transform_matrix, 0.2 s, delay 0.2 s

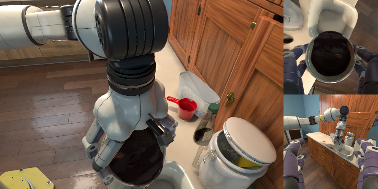R 655 -117 337, 18 98 -11, 98 -17 11, 202, tips 29 -117 235, 29 116 235, -29 116 235, -29 -116 235. L 849 295 189, -2 1 -100, -45 -89 0, 152, tips 30 89 234, 29 -89 235, -29 -87 235, -29 85 235. Camera 993 70 631, -34 65 -67, 88 47 1
right matrix: -0.085 0.980 0.179 0.655 0.129 -0.168 0.977 -0.117 0.988 0.106 -0.113 0.337; gripper: 0.202; thumb: 0.029 -0.117 0.235; index: 0.029 0.116 0.235; middle: -0.029 0.116 0.235; ring: -0.029 -0.116 0.235
left matrix: 0.892 -0.451 -0.023 0.849 -0.451 -0.892 0.009 0.295 -0.024 0.003 -1.000 0.189; gripper: 0.152; thumb: 0.030 0.089 0.234; index: 0.029 -0.089 0.235; middle: -0.029 -0.087 0.235; ring: -0.029 0.085 0.235

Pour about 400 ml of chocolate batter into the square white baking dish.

right matrix: -0.086 0.980 0.179 0.654 0.129 -0.168 0.977 -0.117 0.988 0.107 -0.112 0.338
left matrix: 0.890 -0.453 -0.045 0.849 -0.452 -0.892 0.029 0.295 -0.053 -0.005 -0.999 0.197; gripper: 0.138; thumb: 0.030 0.053 0.233; index: 0.029 -0.036 0.231; middle: -0.029 -0.035 0.230; ring: -0.029 0.036 0.230
